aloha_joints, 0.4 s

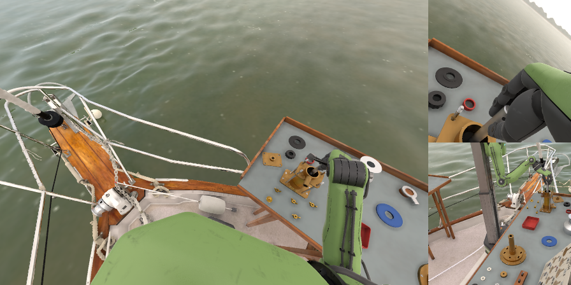R joints 6 25 123 -89 35, 494 -309 236, 14 -8 -99, 87 -47 16, 8, tips 15 33 125, 24 56 126, 6 57 126, -10 40 59. Torso joints 920. Base. Camera 116 24 772, 52 19 -83, 34 -94 0
[0.097, 0.433, 2.153, -1.558, 0.616, 0.09, 0.015, 0.033, 0.125, 0.024, 0.056, 0.126, 0.006, 0.057, 0.126, -0.010, 0.040, 0.059, 0.920, 0.000, 0.000, 0.000]

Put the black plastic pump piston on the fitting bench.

[0.267, 0.451, 2.253, -1.844, 0.623, 0.00, 0.016, 0.045, 0.121, 0.023, 0.052, 0.124, 0.006, 0.050, 0.123, -0.010, 0.042, 0.057, 0.920, 0.000, 0.000, 0.000]
